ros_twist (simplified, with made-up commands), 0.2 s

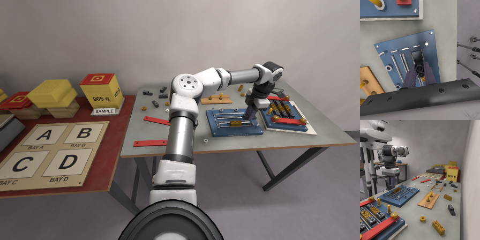R 686 -426 89, 0 0 -100, -100 8 0, 20. Base. Camera 250 -12 553, 70 -11 -71, -15 -99 0

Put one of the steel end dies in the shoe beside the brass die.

twist: {linear: {x: 0.000, y: -0.006, z: -0.069}, angular: {x: -0.05, y: -0.04, z: 0.00}}
gripper: {position: 0.012}
cmd_vel: {linear: {x: 0.000, y: 0.000}, angular: {z: 0.00}}
